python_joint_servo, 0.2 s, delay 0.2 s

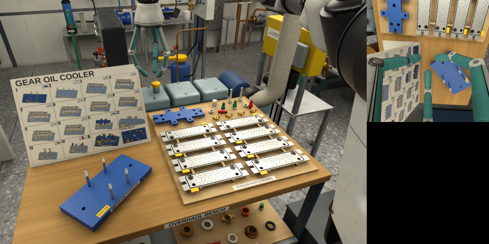R joints 64 88 -53 114 93 -100 -64, 424 -529 1155, 0 0 -100, 1 100 0, 30, tips 0 -21 200, 18 11 199, -18 11 199. Torso joints 497. Base. Camera 244 213 1483, 9 -82 -56, -99 -12 1
arm.servo_j([1.113, 1.536, -0.931, 1.987, 1.626, -1.745, -1.115])
arm.gripper.move(0.030)
arm.move_thumb(0.000, -0.021, 0.200)
arm.move_index(0.018, 0.011, 0.199)
arm.move_middle(-0.018, 0.011, 0.199)
torso.move(0.497)
base.move(0.000, 0.000, 0.000)

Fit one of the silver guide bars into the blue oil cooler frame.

arm.servo_j([1.032, 1.737, -1.011, 1.981, 1.656, -1.563, -1.232])
arm.move_index(0.019, 0.011, 0.200)
arm.move_middle(-0.019, 0.011, 0.200)
